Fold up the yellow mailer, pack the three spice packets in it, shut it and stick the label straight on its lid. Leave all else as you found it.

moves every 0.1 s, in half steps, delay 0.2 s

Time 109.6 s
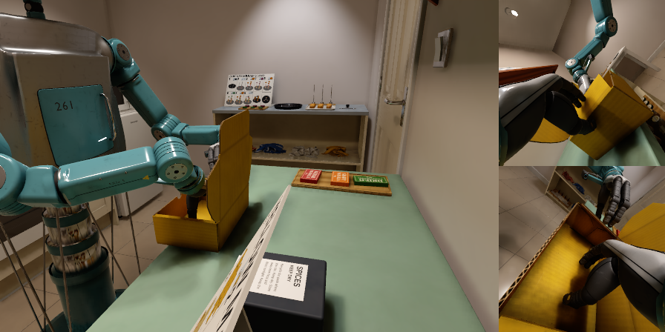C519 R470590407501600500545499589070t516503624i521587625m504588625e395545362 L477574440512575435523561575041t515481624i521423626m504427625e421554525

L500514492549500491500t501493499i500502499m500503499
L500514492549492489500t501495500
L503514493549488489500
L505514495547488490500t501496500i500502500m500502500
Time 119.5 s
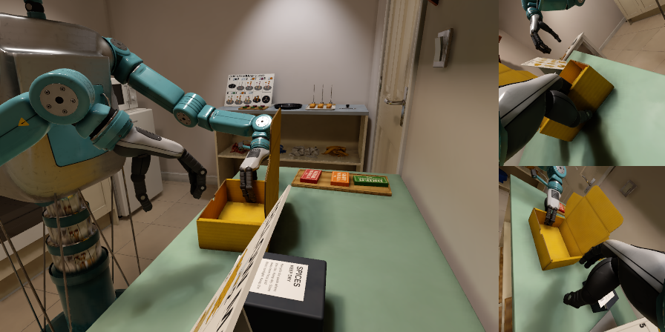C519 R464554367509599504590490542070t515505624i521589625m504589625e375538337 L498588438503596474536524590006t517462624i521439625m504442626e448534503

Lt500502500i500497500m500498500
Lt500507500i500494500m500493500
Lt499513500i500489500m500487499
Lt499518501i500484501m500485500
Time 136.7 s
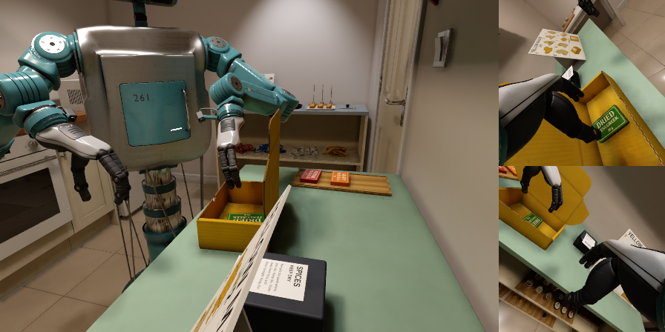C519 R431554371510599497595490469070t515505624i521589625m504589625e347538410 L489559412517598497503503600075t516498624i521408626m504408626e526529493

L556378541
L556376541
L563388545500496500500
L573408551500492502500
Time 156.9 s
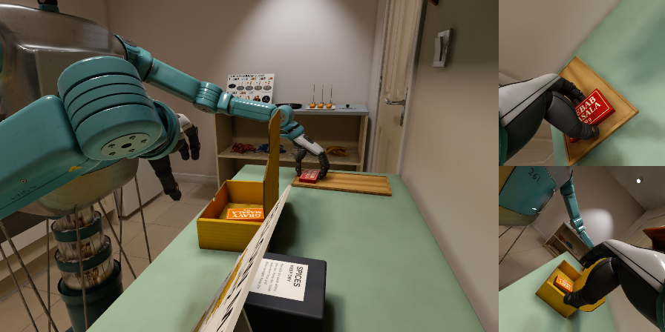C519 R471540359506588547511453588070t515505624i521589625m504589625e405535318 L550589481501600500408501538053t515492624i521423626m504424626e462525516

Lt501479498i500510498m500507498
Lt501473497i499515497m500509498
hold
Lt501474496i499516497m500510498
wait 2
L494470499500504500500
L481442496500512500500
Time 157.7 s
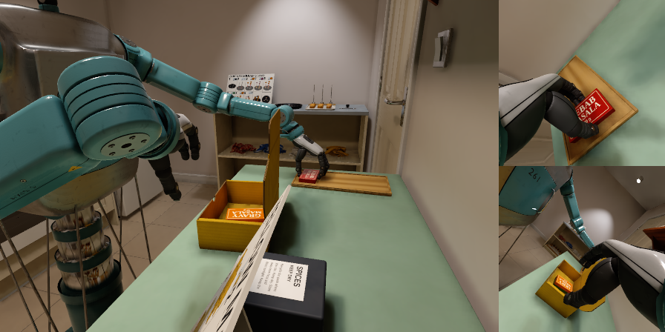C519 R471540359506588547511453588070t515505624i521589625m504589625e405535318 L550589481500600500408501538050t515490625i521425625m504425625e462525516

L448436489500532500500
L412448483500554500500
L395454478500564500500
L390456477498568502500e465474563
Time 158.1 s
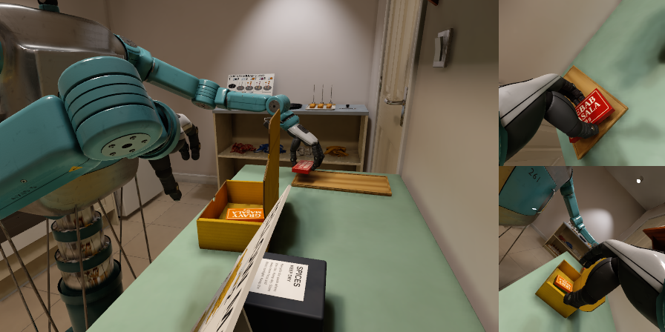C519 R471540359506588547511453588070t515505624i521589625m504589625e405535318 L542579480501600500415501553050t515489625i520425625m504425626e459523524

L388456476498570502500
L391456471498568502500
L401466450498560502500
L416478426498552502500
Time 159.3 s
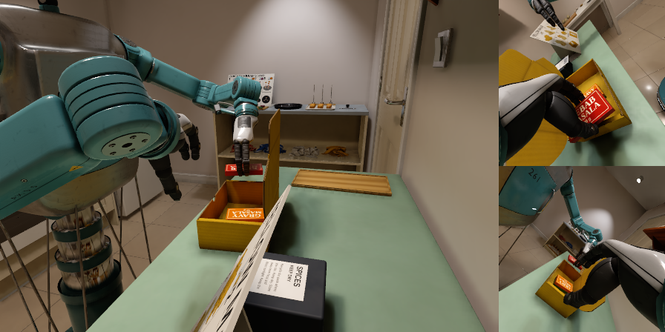C519 R471540359506588546511453588070t515505624i521589625m504589625e405535318 L492564431500600500501500600050t515489625i520425625m504425626e461524520

L488484427
L496494474t500475496
hold
hold
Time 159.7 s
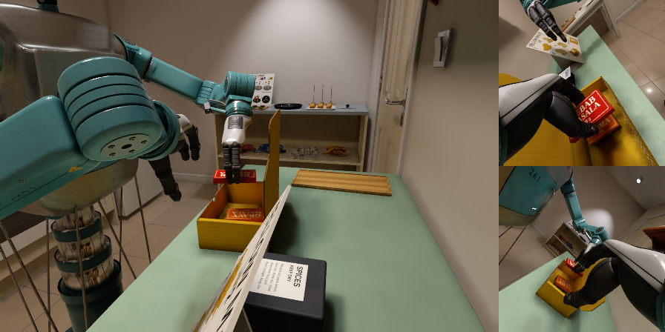C519 R471540359506588547511453588070t515505624i521589625m504589625e405535318 L488560411500600500502500600050t515489625i520425625m504425626e467524502

hold
hold
L500500502
hold
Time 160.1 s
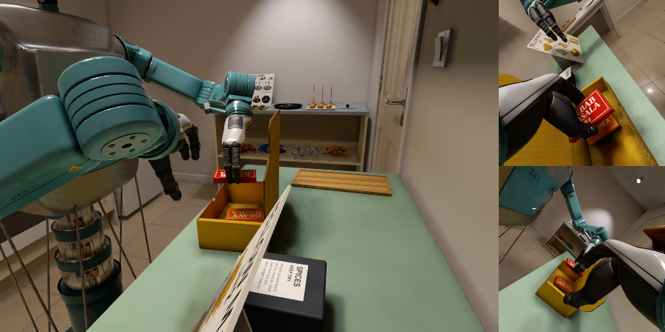C519 R471540359506588547511453588070t515505624i521589625m504589625e405535318 L488560411500600499502501600050t514489624i520425625m504425626e467524502

L500500502
hold
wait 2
L516536497
L530574495
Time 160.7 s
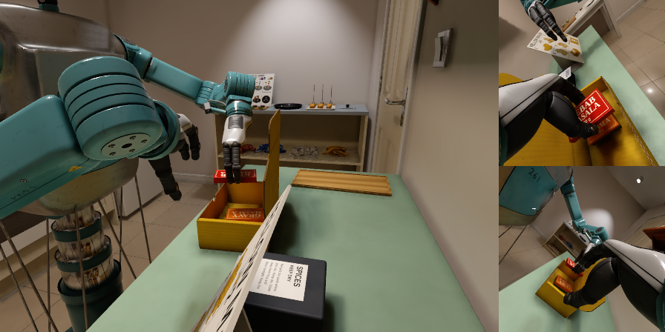C519 R471540359506588547511453588070t515505624i521589625m504589625e405535318 L488560412500600499502501600050t514489624i520425625m504425626e467524502

L530588495
L520580496
L510562498
L506544499
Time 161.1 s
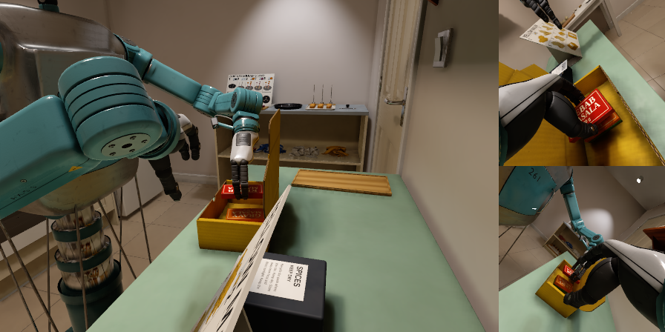C519 R471540359506588546511453588070t515505624i521589625m504589625e405535318 L493573411499600499502501600050t514489624i520425625m504425626e465528499

L502524500
hold
hold
hold
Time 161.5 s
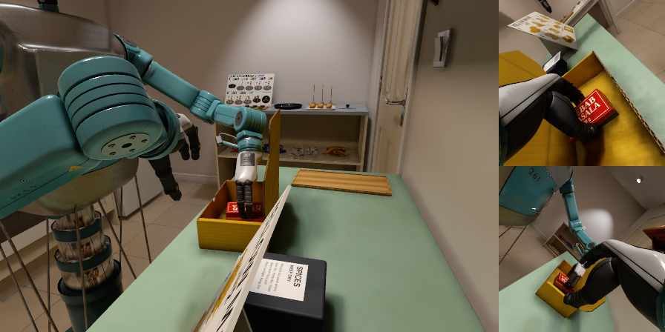C519 R471540359506588546511453588070t515505624i521589625m504589625e405535318 L494583410499600499502501600050t514489624i520425625m504425626e463532497

Lt501487499i500508499m500505499
Lt501500500i500501500m500501500
Lt500501500i500499500m500499500
Lt500501500i500498500m500498500
Lt500501500i500498500m500497500
Lt500501500i500497500m500497500
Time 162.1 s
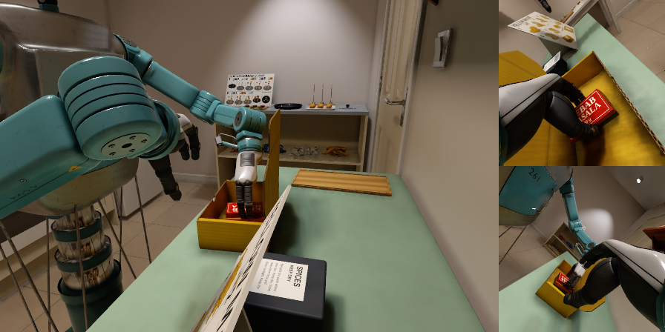C519 R471540359506588547511453588070t515505624i521589625m504589625e405535318 L494583411500600499502501600054t514492624i521424626m504424626e463532497

Lt500507500i500489500m500488500
Li500489500
Lt500503500
Lt501499500
Lt501497500
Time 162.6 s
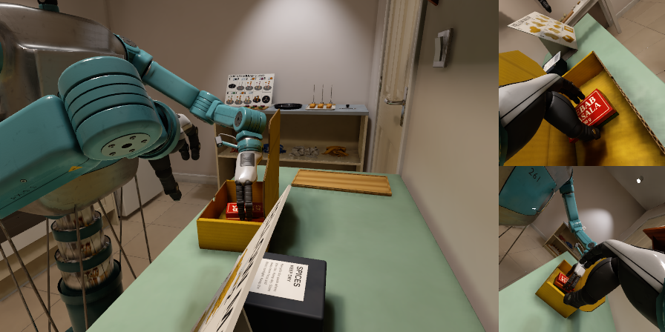C519 R471540359506588547511453588070t515505624i521589625m504589625e405535318 L494583411500600499502501600070t514498625i521413626m504413626e463532497

hold
L496476501
L490432502
L480402504
L467396507e520460526
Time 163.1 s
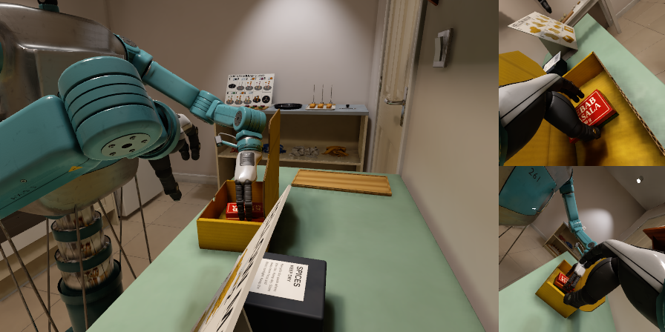C519 R471540359506588547511453588070t515505624i521589625m504589625e405535318 L494581411500600499502501600070t515496625i521411626m504411626e463531497

L473412535492504502500
L497434579480512504500
L517450615473518506500
L524454626469518507500
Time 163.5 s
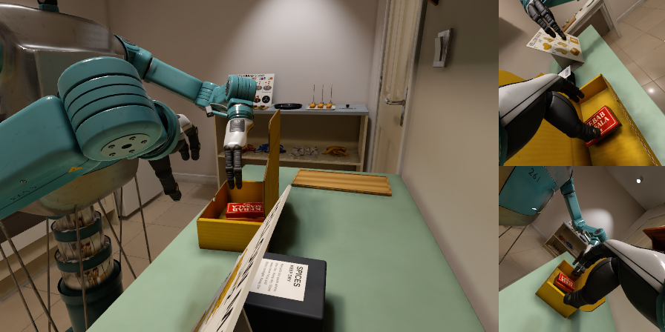C519 R471540359506588547511453588070t515505624i521589625m504589625e405535318 L489561414500600497503503600070t515496625i521411626m504411626e466524505

L524454626466518505500
L523454624466518505500
L526456625467518507500
L526456625467518507500
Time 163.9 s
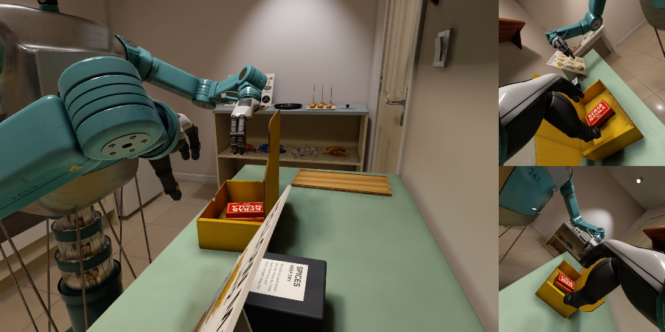C519 R471540359506588547511453588070t515505624i521589625m504589625e405535318 L493550438495597476515525596070t515496625i521411626m504411626e458523526

L520466598474514504500
L511484549
hold
L500500500500500502500
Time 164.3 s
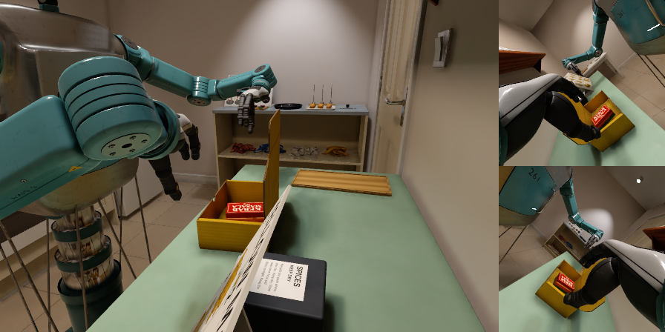C519 R471540359506588547511453588070t515505624i521589625m504589625e405535318 L497540461488589456525546585070t515496625i521411626m504411626e452521535

hold
hold
R526502508489488480500t500505500i500495500m500495500 L516504488503508479500t500496500i500504500m500505500
R553506517481476459500t501509500i500494500m500497500 L531508475506518456500
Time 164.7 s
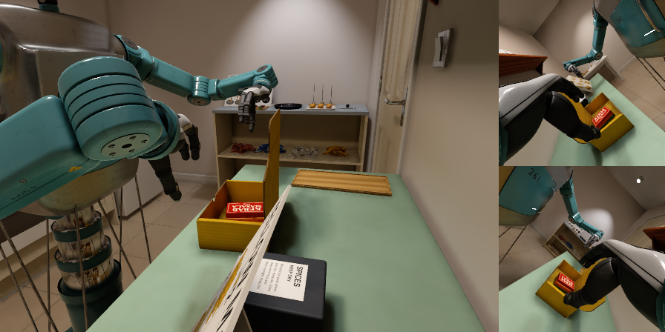C519 R471540359506588547511453588070t515505624i521589625m504589625e405535318 L497540463487588455525547585070t515496625i521411626m504411626e452521536

R566510520477470452500t500502500i500498500 L538510469509522447500t500496500e525492476
R565512516475470452500t500505500i500496500m500498500 L541510470509520447500t500493500i500503500m500502499
R571512513476474456500t500499500i500501500 L547510471506518454500t500499500i501501500
R576512510481478461500i500501500 L555512471506516462500t500495500i500503500m500502500
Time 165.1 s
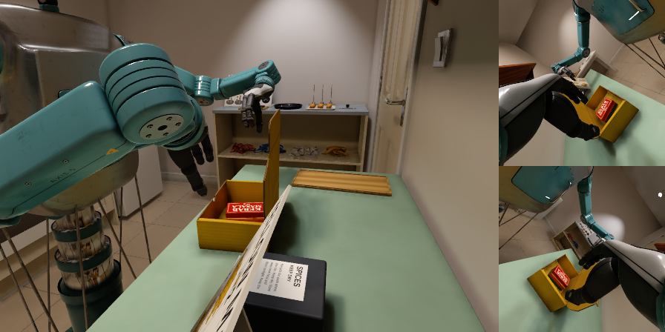C519 R481541362520590539488463592060t515511624i521584625m504586625e413533321 L503542459505591459544535583063t515492625i521415626m504415626e456520532

R578512509488486476500 L558512467503508477500t500502500i501500500m500499500
R571510515 L551510462i500499500
R549510538499500496500 L526510451m500499500
R525512558500504498500 L501510440
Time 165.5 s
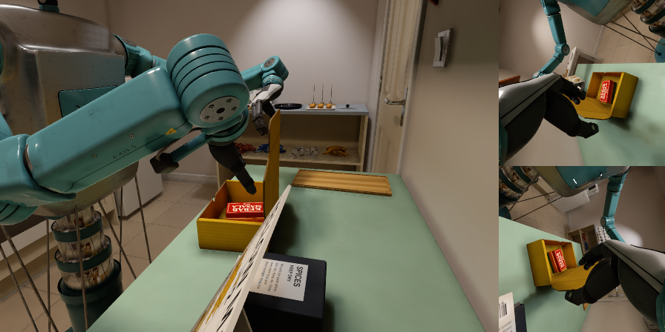C519 R497544364538587531465482592059t515510624i521584625m504584625e425528327 L515544452525588461560518578057t516488625i521417626m504417625e462519523

R512510561498510502500 L487510441502494502500
R505506552497520507500 L484508448503486503500
R500502535497536515500 L488504466507470511500
R493500524498550521500 L487500480508456519500e494496518
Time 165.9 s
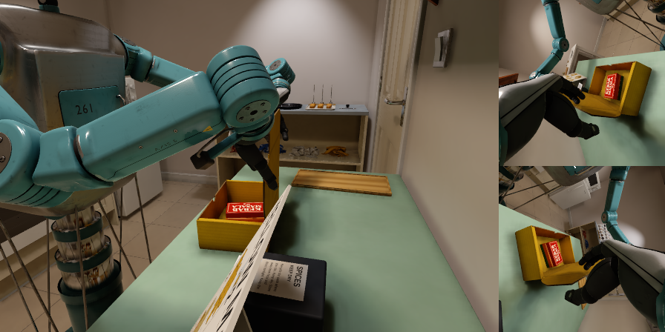C519 R505546374539587530468483593060t515510624i521585625m504584625e431528334 L517546441526589462559517579060t515491625i521416626m504416625e465520515

R488498519500556527500 L485496487509450523500
R486496520500558529500 L482496484508448527500
R489498525505556530500 L481498478505448530500
R491496533510550528500 L477496472500454529500
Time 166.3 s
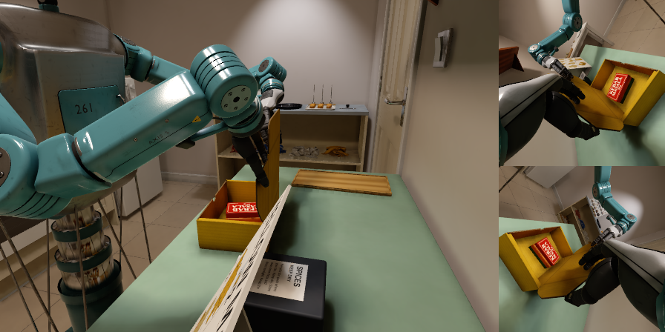C519 R503546379534593516502483598061t514508624i521585625m505584625e427532334 L515546436524594474532517593061t515492624i521416626m504416625e464520517

R491494541520532518500 L476494466488472521500t501493500i500503500m500501500
R492492545528512504500t502504500m499502500 L476492464474492510500t501489500i500505500m500503500
R493490541534490486500t503506500 L479490470461514498500t502484499i500507499m500504499
R495490532538474475500t503507501 L485490477457526491500t501498500i500497500m500498500
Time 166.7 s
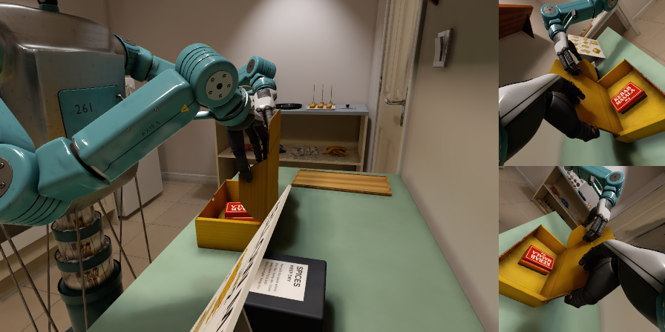C519 R501546386520597514538479590064t514505624i521585625m504584625e425536336 L510546431513597480499521598063t514494624i521416626m504416625e463521518

R498494517525480482500t502507501 L493494487472520492500i500495500
Lt500504500
Rt501506500m500499500
L500500500
